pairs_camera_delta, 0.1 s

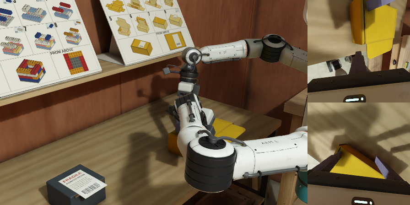R 107 84 1254, -11 97 21, 24 -18 95, 128. L 180 163 1079, 34 59 73, 45 -79 42, 0. Base. Camera 618, 1 -93 -37

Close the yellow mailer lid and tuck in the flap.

R: position x=-1 y=+6 z=+2 rotation rx=+1.0 ry=+0.3 rz=-0.3 grip=+1 | L: position x=+0 y=+0 z=+1 rotation rx=-0.2 ry=+0.1 rz=+0.1 | base forward=+0 left=+0 turn_left=+0.0
